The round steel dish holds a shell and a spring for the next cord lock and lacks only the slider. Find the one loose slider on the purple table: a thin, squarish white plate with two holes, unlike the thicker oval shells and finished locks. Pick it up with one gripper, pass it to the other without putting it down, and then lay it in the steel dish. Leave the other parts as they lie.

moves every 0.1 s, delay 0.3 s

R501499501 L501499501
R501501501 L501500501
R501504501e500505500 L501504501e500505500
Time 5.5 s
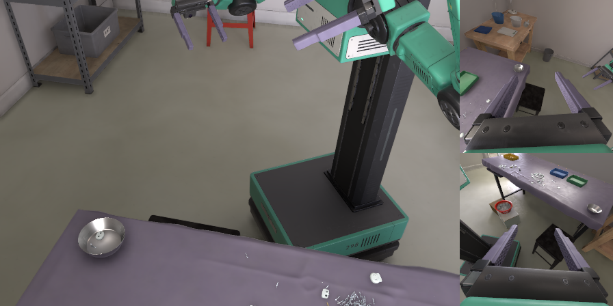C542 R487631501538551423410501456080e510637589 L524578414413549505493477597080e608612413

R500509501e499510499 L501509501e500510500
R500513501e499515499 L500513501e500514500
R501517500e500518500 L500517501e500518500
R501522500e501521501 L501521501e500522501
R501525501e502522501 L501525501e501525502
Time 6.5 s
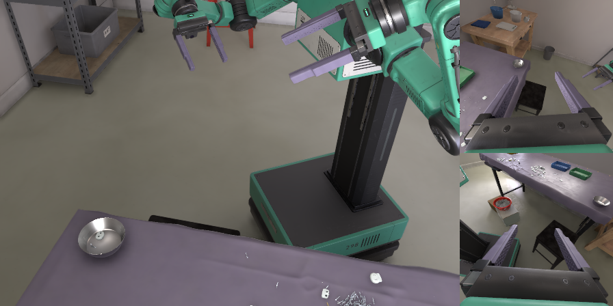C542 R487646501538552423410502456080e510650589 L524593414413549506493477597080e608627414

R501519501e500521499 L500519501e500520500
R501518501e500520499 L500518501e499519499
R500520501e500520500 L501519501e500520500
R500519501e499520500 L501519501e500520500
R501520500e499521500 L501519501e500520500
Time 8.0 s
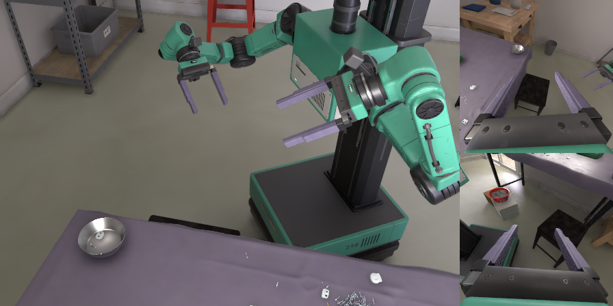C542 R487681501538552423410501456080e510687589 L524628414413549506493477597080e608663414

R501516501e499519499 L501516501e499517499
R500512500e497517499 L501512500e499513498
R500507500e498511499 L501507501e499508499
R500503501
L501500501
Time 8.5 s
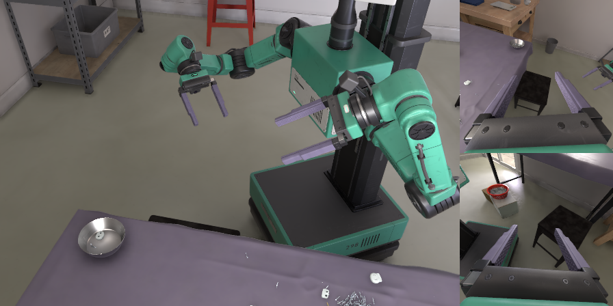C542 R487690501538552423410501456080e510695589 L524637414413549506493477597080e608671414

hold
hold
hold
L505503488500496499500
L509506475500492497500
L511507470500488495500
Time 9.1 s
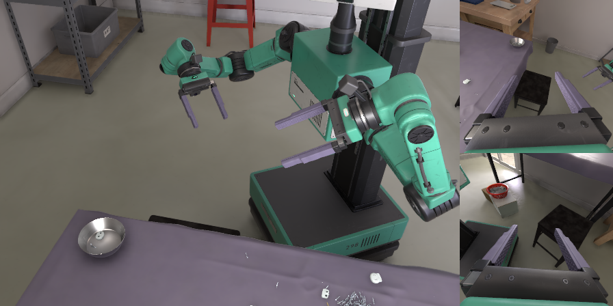C542 R487692501538552423410501456080e509698589 L524639414413549506493477597080e608674413

L511508469500485494500
L511508470500483494500
L511509470500482494488
L511510470500483493500
L511510470500483493476
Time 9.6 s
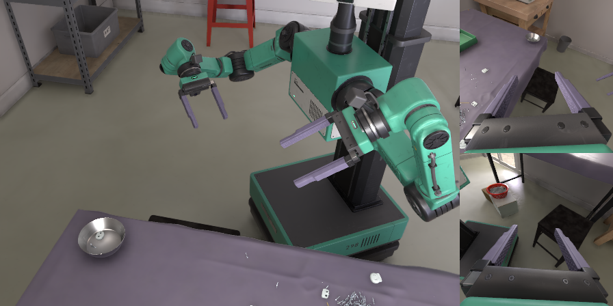C542 R487692501538552423410501456080e509698589 L529643400418556489472477593080e609674413

L510511471500482493500
L510512471499482494488
L511513472499483494500
L511514472500483493488
L510516473500483493500
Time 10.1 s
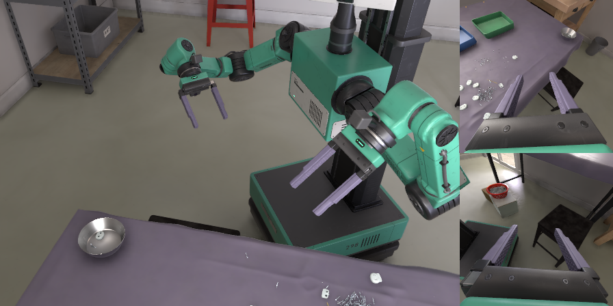C542 R487692501538552423410501456080e509698589 L534649383433565464441483579045e609672413

L510517474500483493489
L510519476500483494500
L509521478500483494500
L508524481500484494500
L506525485499486494500
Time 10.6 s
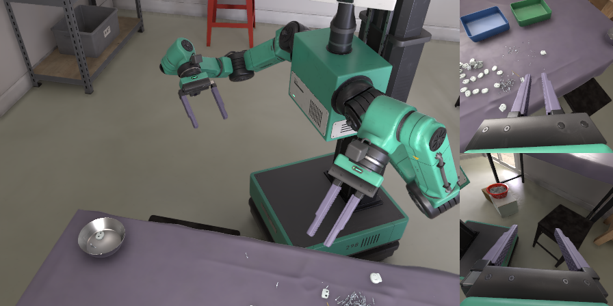C542 R487692501538552423410501456080e510698589 L540658367457572446417491555021e609670413

L504526491499491496500e506503503
L503524495500495499500
L502514498500498500500
hold
hold
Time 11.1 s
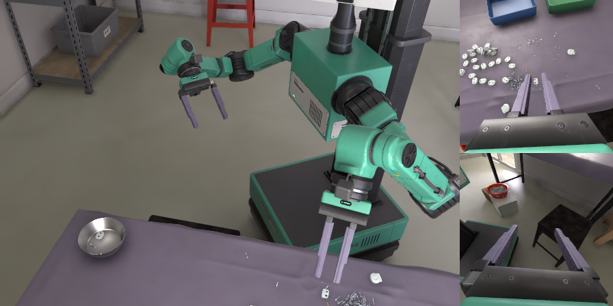C542 R487692501538552423410501456080e510698589 L543672358478575438406500534021e611671414

hold
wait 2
L501498501
hold
L501498501
hold
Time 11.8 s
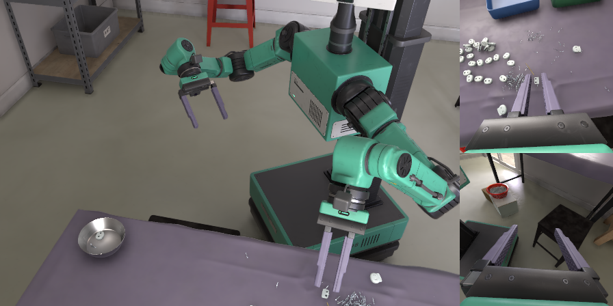C542 R487692501538552423410501456080e510698589 L543674358478575438406500533021e611672414

hold
L500499501
L500501502
L501503502
L501505502
L501505503
L501504502
L500504500
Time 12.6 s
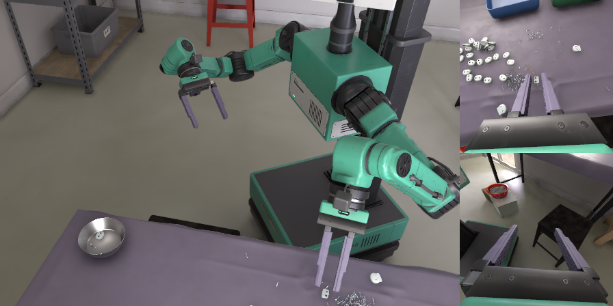C542 R487692501538552423410501456080e510698589 L543675358478575438406500533021e611673415

L500505499
L500505499
L500504500
L501504500
L501506500
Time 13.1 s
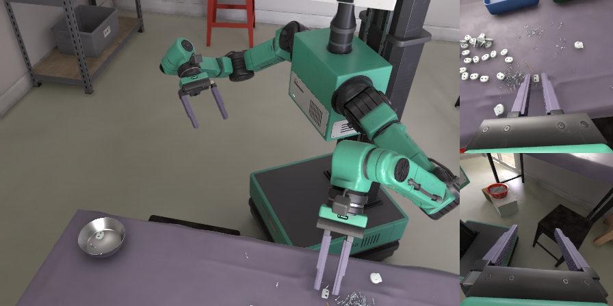C542 R487692501538552423410501456080e510698589 L543679358478575438406500533021e612674415

L500499500
L501500501
hold
L501500501
hold
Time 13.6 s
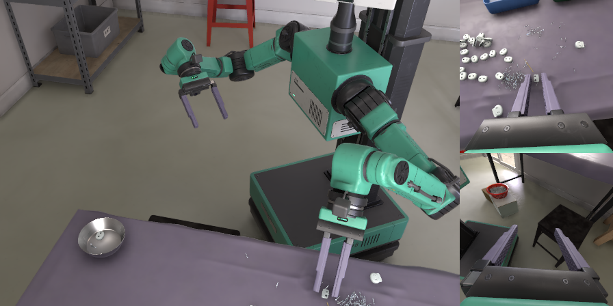C542 R487692501538551423410501456080e510698589 L543679358478575438406500533021e612675415

hold
L501500501501500500487
L501499501
hold
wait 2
L501499501500500500497
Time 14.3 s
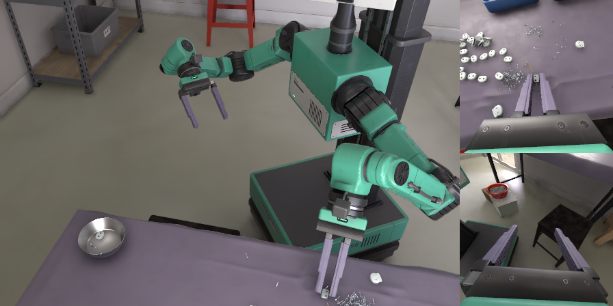C542 R487692501538552423410501456080e510698589 L543679358478576438406499533011e612675415

hold
L501499501500500500497
L500499501500500500497
L500499501499500500497
R500499500 L500499501499500500497
R500497493499501500500 L497499502500499500497
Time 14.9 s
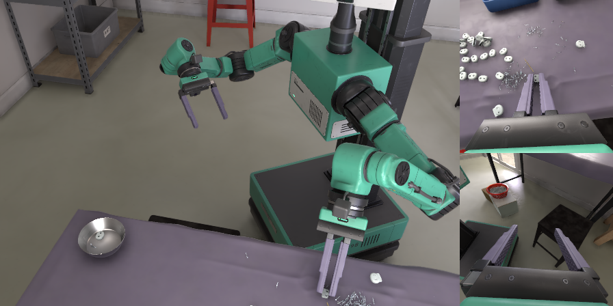C542 R487692501538552423410501456080e510698589 L543679358478576438406500533011e612675415

R500494484499502500500 L491499504500500500497
R500491476497505500500 L484499508500500500497
R499490471495509500500 L474499514
R496489470494511499500 L460499522
R493490471494511498490 L445499530501504502500
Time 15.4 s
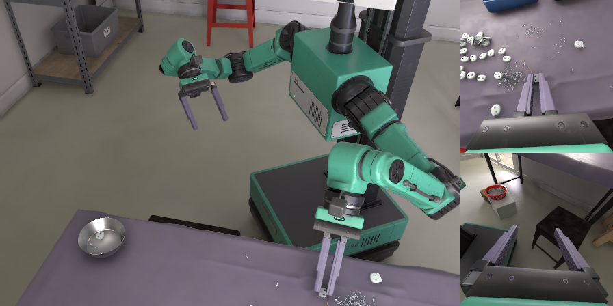C542 R487690496536551422409501458080e508698587 L542679359480575438405500531010e612674415

R494508515501496499500 L493499503500500499500
R496512528504492500500
R498504512
R505498496 L506501497
R506499496 L506500498
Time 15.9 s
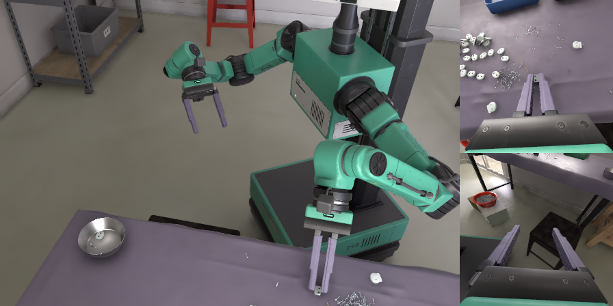C542 R486688490530548417406500465070e508699583 L539679360486575435404506527011e609669413

R502499495500500500460 L504498499
R501496489499502500460 L502495500
R500493483498504500480 L498494502
R500491479496506500500 L492495507
R499490477495508500500 L485497511
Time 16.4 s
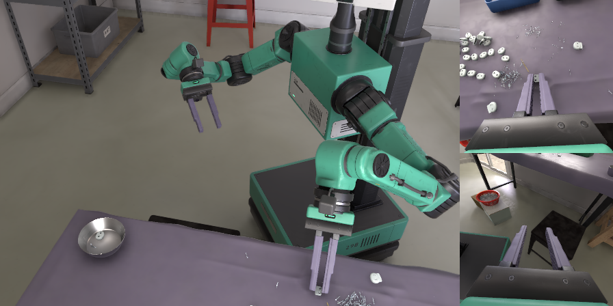C542 R487688487531548418406500465030e507699583 L540678359485575436404504527011e609670413

R499490475495510500500 L478498514500500501500
R499490473495510500500 L472498516500499501500
R500489472494510500500 L466498517500499501500
R500489472494510500500e502506484 L462498516500499502500
R500489472494510499500 L459498516501499502500
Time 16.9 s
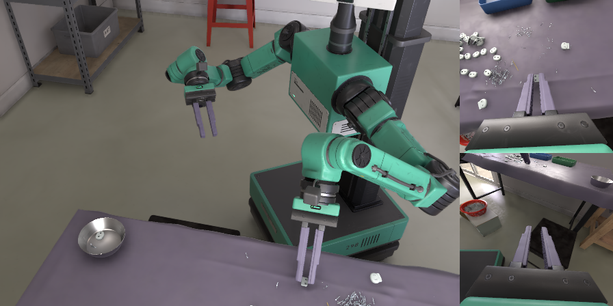C542 R487683473518541411402498479020e506700577 L531677365485575436403503526011e604663410

R500489472494510499500 L458498516501499502500
R500489472494510500500 L458499517501499502500
R500489472494510500500 L459499518500499502500e463477504
R500489472495510500500 L460499520500499502500
R500490473495510500500 L463499522
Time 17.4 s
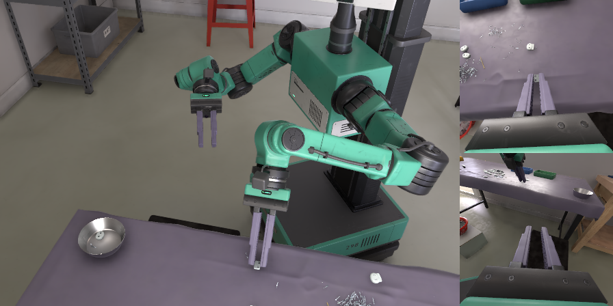C542 R486677457501531405400498498020e506702568 L509677374486576436403501523011e588645409

R500491475495510500500 L468499522
R500491477495509500500 L475499520
R500491480496507500500 L481499516e481489510
R500493483497505500500 L486499513
R500494485498504500500 L491499510
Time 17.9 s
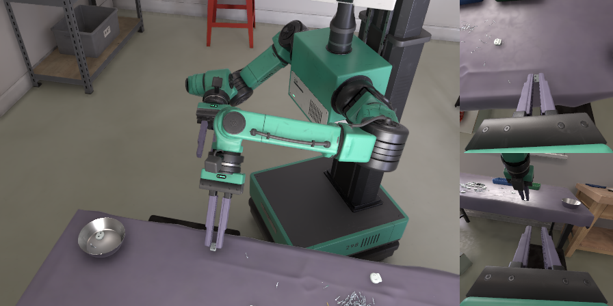C542 R486673443486523404401498514020e506701559 L491677384486575436402500522011e572637413

R501495489 L496499506
L499499503
hold
hold
hold
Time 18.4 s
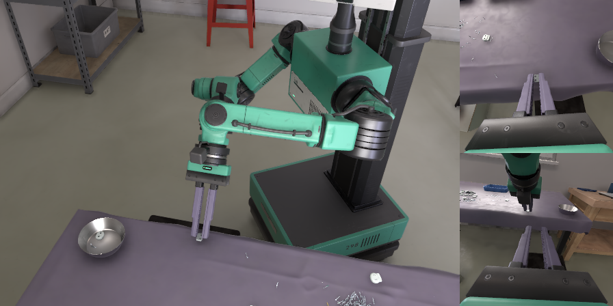C542 R486670434479519404402499522020e507700550 L485677389485575436402499522011e565634417

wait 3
R501498502
hold
R500499501
hold
hold
L500500501
L501502501500499500500
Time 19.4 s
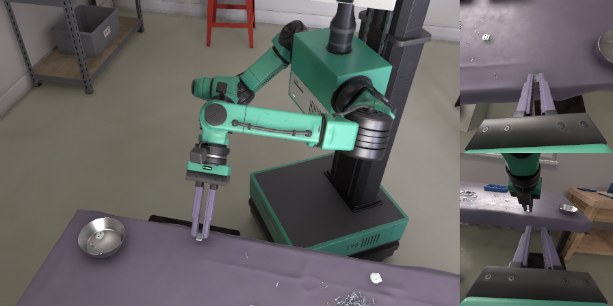C542 R486670435479519404402499522020e507700550 L485677389485575436402499522011e565634417

L501503501
L500502502
L500501502
L501501501
L501502500
hold
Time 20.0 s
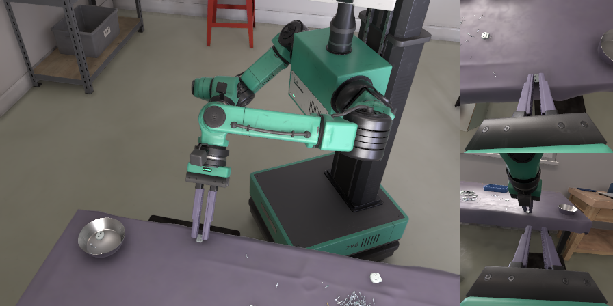C542 R486670435479519404402499522020e507700550 L485679389486576436402499521011e565634417

L500499501
hold
hold
hold
hold
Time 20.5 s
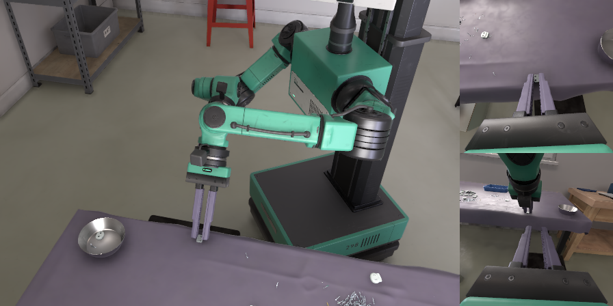C542 R486670435479519404402499522020e507700550 L485679389486576436402499521011e565634417

hold
L501499500500500500510
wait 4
L501496500
L500491500
Re493493505 L500490500501501500500
Re482482513
